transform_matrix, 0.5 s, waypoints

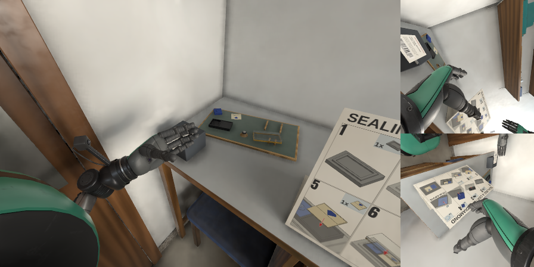R 339 -436 1259, 64 -38 -67, 10 91 -41, 96, tips 15 -12 123, 21 106 124, 4 106 125, -13 107 122, -28 104 102. L 347 221 1103, 21 -91 36, -98 -19 8, 96, tips 15 12 123, 21 -106 124, 4 -106 125, -13 -107 122, -28 -104 102. Base. Head 28 34. Camera 118 43 1347, 68 39 -62, 47 -88 -4
right matrix: -0.764 0.102 0.637 0.339 -0.194 0.906 -0.377 -0.436 -0.615 -0.411 -0.672 1.259; gripper: 0.096; thumb: 0.015 -0.012 0.123; index: 0.021 0.106 0.124; middle: 0.004 0.106 0.125; ring: -0.013 0.107 0.122; little: -0.028 0.104 0.102
left matrix: 0.001 -0.978 0.209 0.347 0.370 -0.193 -0.909 0.221 0.929 0.078 0.362 1.103; gripper: 0.096; thumb: 0.015 0.012 0.123; index: 0.021 -0.106 0.124; middle: 0.004 -0.106 0.125; ring: -0.013 -0.107 0.122; little: -0.028 -0.104 0.102
base: 0.000 0.000 0.000
head: 0.490 0.588

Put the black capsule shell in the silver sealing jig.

right matrix: -0.764 0.097 0.637 0.338 -0.199 0.905 -0.376 -0.437 -0.613 -0.414 -0.672 1.259
left matrix: 0.003 -0.976 0.218 0.346 0.362 -0.202 -0.910 0.220 0.932 0.082 0.353 1.104
base: -0.014 0.002 0.313
